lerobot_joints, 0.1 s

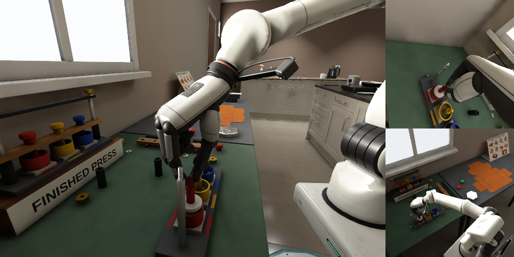R joints -8 -12 122 11 41 -45, 531 131 128, 1 0 -100, 88 47 1, 0, tips 21 53 176, 23 78 178, 9 64 89, -15 61 80, -31 59 72. Torso joints 411. Base. Camera 509 453 337, 4 -94 -33, -100 -4 0
{"j1.pos": -7.6, "j2.pos": -11.8, "j3.pos": 122.4, "j4.pos": 10.8, "j5.pos": 41.4, "j6.pos": -45.1, "grip.pos": 0, "thumb_x.pos": 21.5, "thumb_y.pos": 52.7, "thumb_z.pos": 176.4, "index_x.pos": 23.3, "index_y.pos": 78.1, "index_z.pos": 178.2, "middle_x.pos": 9.2, "middle_y.pos": 64.4, "middle_z.pos": 89.1, "ring_x.pos": -14.6, "ring_y.pos": 60.7, "ring_z.pos": 79.7, "little_x.pos": -31.4, "little_y.pos": 59.2, "little_z.pos": 72.4, "t1.pos": 410.8, "forward.pos": 0.0, "left.pos": 0.0, "turn_left.pos": 0.0}

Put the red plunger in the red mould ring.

{"j1.pos": -7.3, "j2.pos": -11.7, "j3.pos": 123.7, "j4.pos": 13.1, "j5.pos": 39.5, "j6.pos": -46.5, "grip.pos": 0, "thumb_x.pos": 22.5, "thumb_y.pos": 62.6, "thumb_z.pos": 173.5, "index_x.pos": 25.1, "index_y.pos": 68.4, "index_z.pos": 175.0, "middle_x.pos": 9.2, "middle_y.pos": 64.3, "middle_z.pos": 88.9, "ring_x.pos": -14.2, "ring_y.pos": 60.2, "ring_z.pos": 80.2, "little_x.pos": -30.8, "little_y.pos": 59.2, "little_z.pos": 72.2, "t1.pos": 410.9, "forward.pos": 0.0, "left.pos": 0.0, "turn_left.pos": 0.0}
